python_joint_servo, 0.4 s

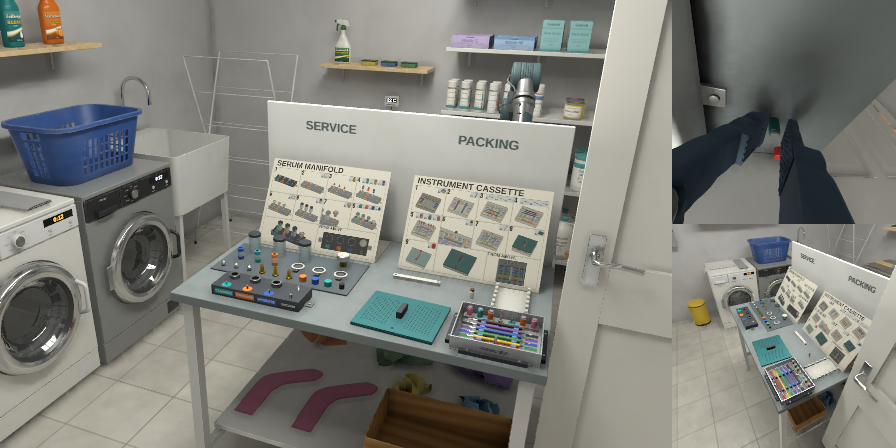R joints 11 56 86 45 15 -35, 753 -98 34, 46 9 -88, 24 94 23, 19. Torso joints 267. Base. Camera 2561 -642 786, -93 -5 -37, -6 100 2
arm.servo_j([0.198, 0.980, 1.509, 0.778, 0.264, -0.614])
arm.gripper.move(0.019)
torso.move(0.267)
base.move(0.000, 0.000, 0.000)

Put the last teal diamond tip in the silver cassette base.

arm.servo_j([0.182, 1.014, 1.333, 0.307, 0.521, -0.224])
